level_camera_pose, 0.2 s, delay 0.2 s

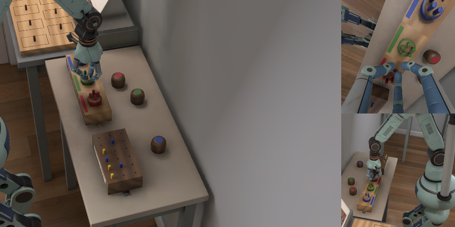R -184 1305 1398, -1 100 0, 94 0 33, 16, tips 0 -16 146, 14 8 147, -13 8 146. Base. Camera 1427, 5 72 69, 100 -7 0
R454826599499600500594500533016t500500500i500500500m500500500 B500500500

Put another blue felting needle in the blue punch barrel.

R464826575500600500594500533016
